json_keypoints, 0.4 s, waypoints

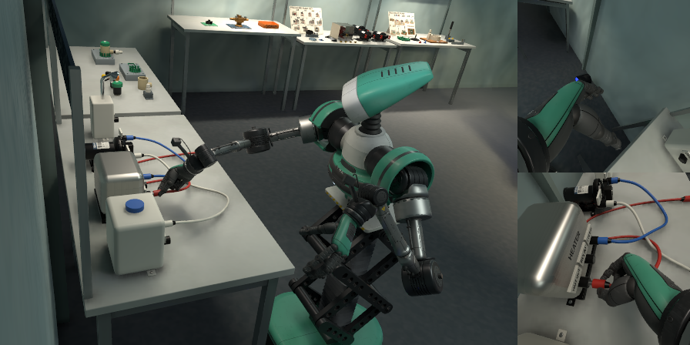R 704 -206 77, 66 16 -74, -11 -95 -30, 5, tips 13 35 123, 15 64 126, 6 45 62, -10 43 56, -22 42 51. L 479 371 228, 68 -42 -61, -33 -91 26, 96, tips 15 12 123, 21 -106 124, 4 -106 125, -13 -107 122, -28 -104 102. Base. Camera 1039 1114 918, -41 -78 -47, -91 40 13
{"right": {"points": [625.4, -225.4, 165.8, 705.4, -194.6, 80.9, 702.8, -218.1, 73.6], "thumb": [12.8, 34.8, 123.4], "index": [15.0, 63.8, 125.8], "middle": [6.3, 45.4, 62.3], "ring": [-9.8, 43.2, 55.9], "little": [-21.6, 41.8, 50.8]}, "left": {"points": [397.6, 421.5, 300.7, 459.6, 318.7, 242.9, 497.6, 424.1, 212.7], "thumb": [15.1, 12.0, 123.1], "index": [21.1, -105.7, 124.2], "middle": [4.0, -106.2, 125.3], "ring": [-12.6, -106.9, 121.5], "little": [-28.1, -104.4, 102.2]}, "base": [0.0, 0.0, 0.000]}

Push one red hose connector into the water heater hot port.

{"right": {"points": [636.7, -199.8, 166.9, 716.6, -185.4, 78.0, 715.6, -205.3, 76.2], "thumb": [19.5, 70.0, 105.5], "index": [23.0, 23.9, 104.8], "middle": [6.2, 45.1, 62.1], "ring": [-10.2, 43.7, 55.5], "little": [-21.7, 41.8, 50.3]}, "left": {"points": [398.8, 422.6, 299.7, 460.9, 319.8, 241.9, 498.8, 425.1, 211.6]}, "base": [0.1, 0.0, 0.000]}
